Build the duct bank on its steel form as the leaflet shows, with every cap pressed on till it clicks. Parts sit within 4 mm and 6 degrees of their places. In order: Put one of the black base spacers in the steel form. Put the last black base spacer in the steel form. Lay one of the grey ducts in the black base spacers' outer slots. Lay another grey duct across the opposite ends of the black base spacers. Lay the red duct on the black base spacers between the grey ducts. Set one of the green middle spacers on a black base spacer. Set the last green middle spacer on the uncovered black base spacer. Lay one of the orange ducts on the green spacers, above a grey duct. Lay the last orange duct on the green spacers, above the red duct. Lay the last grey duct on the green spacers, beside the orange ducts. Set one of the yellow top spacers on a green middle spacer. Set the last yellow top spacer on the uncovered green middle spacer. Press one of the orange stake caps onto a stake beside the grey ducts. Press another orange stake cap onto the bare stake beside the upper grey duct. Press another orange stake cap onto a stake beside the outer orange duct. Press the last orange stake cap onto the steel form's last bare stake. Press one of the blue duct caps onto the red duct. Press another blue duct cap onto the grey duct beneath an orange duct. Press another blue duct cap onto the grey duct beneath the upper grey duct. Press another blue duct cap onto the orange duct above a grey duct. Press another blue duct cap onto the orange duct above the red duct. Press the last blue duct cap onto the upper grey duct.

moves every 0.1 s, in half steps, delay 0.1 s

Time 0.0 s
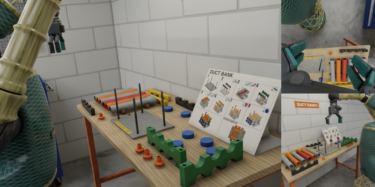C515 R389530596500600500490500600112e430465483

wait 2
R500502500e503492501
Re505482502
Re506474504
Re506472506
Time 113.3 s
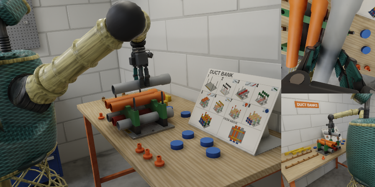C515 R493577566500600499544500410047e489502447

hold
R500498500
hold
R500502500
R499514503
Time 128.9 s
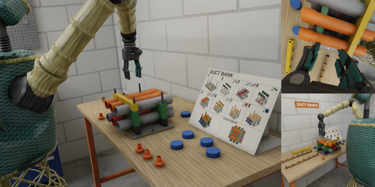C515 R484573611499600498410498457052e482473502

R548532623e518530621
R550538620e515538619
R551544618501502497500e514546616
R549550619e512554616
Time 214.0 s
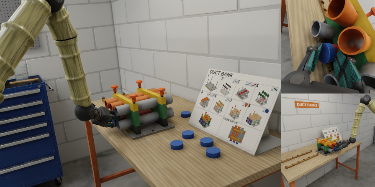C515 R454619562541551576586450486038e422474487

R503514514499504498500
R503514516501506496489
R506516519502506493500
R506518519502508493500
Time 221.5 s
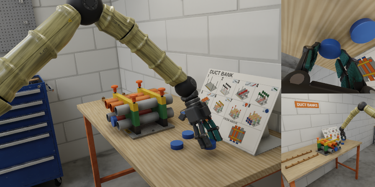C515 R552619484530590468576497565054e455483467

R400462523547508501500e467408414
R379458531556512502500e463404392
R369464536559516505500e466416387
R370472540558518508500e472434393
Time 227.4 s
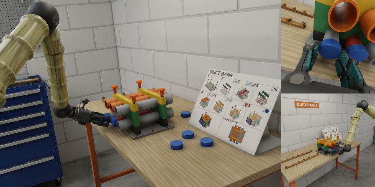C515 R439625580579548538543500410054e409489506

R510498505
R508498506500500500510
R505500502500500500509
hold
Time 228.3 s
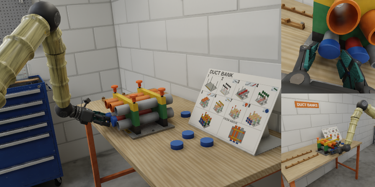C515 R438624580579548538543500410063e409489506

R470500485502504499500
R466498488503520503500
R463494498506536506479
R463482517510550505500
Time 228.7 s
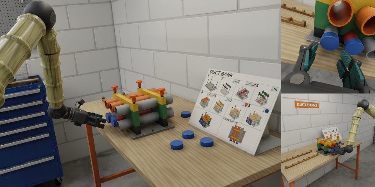C515 R431624577582548531534502406063e404489508

R469472534514560504500
R484466546515564501500
R500464551514566497500
R513468551514564493500
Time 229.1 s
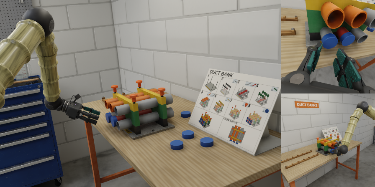C515 R426618585588548497490513401042e401498515

R523478543513558489500
R532492525511548488500
R535504509509538489500
R527508499508524491500
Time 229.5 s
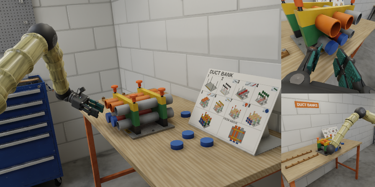C515 R431614593583544465452523415042e400512522

R514506497504514494500
R506500498501506496500
hold
R501500497
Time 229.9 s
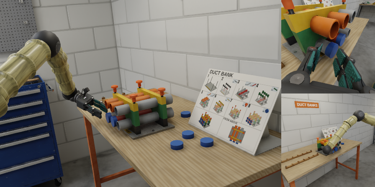C515 R434615592581542458445527421042e401515523

hold
R501500497
R507506496
R513510489
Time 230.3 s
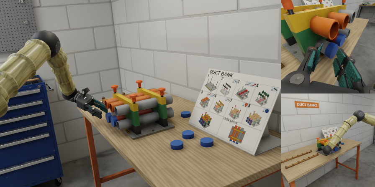C515 R435615592581541458445527421042e401515523

R517512488
R518510490
R517510488
R519512487500500500497
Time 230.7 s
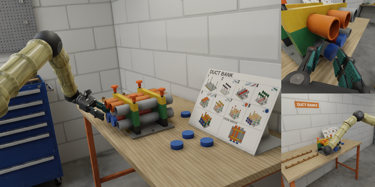C515 R438618590581541458445527421042e403515523

R518512483
R511510483500500500490
R511508490501496497500
R516510490503490497493
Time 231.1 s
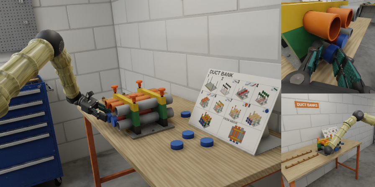C515 R441619588582541459446528420035e405515522

R518510490502488495500
R520512489502488495490
R522514490504488494500
R521514488502488495500
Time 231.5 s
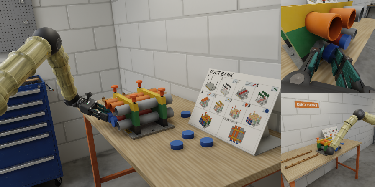C515 R442619588587538468456532416031e403512521

R519514487501492496500
hold
R521514488500500500493
R521514488500500500504
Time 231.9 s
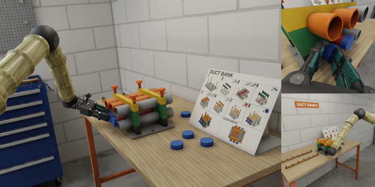C515 R442619588590536474462534414030e402510521

R520512489500502500507
R511506496499506503500
R503500501498510505500
R494498500
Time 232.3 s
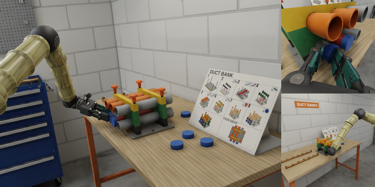C515 R442619588588537472459533415030e402511521

R488500496
R488500496
R494500500500500500510
R497498503500500500507
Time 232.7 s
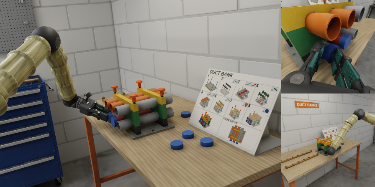C515 R440619587587538469456532416030e402511521

R496496506
R484492510
R472486512
R462484513
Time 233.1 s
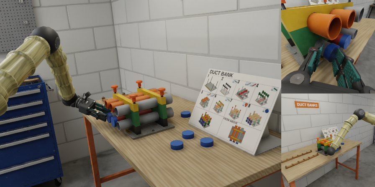C515 R438618589587538470457532416037e400511522

R460482512
R472474505495500504500
R490460497488498508500
R507430485479494518500
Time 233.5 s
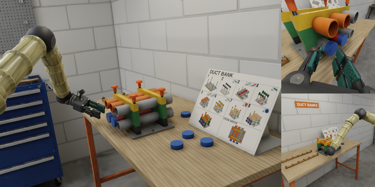C515 R431613591587539469456529415037e398508521

R515400476467490526500
R527382468460486533500
R538382462459484535500
R555386456460482537500
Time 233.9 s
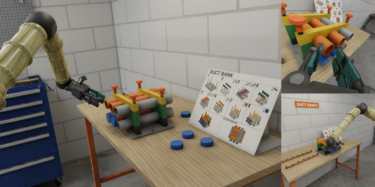C515 R435591585581548466462498408037e409490507

R570398451460482537537
R585414446462480536500
R594430442462480538500
R604448439464478538500
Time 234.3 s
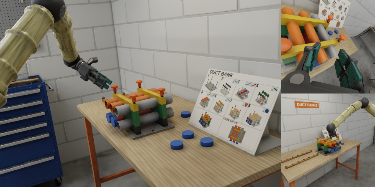C515 R451570574571558461482462409073e427479489

R610464437466476537500
R615478435469474538500
R615490435469474538500
R614504438471472538500
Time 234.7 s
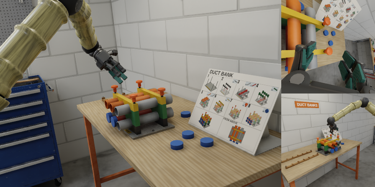C515 R476563561560568458513440421074e447479471

R614514438473472539500
R614520438475472538500
R614524438477470537500
R610530439478468539500
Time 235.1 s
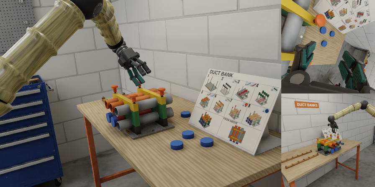C515 R501567547548575455547434441074e464486457

R606534439479468539500
R605544437482466540500
R601554438484466539500
R598564439486466539500
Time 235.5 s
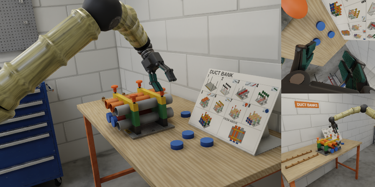C515 R525575533535581454577447465074e477497446

R593572443488464538500
R582582444490464537500
R574592445491466537500
R560596452493468534500
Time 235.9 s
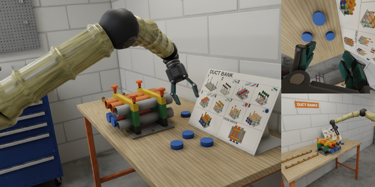C515 R545593520522586453595471492074e487512440

R547596459494468532500
R531582468496474527500
R519566476498480520500
R510544486500486513500
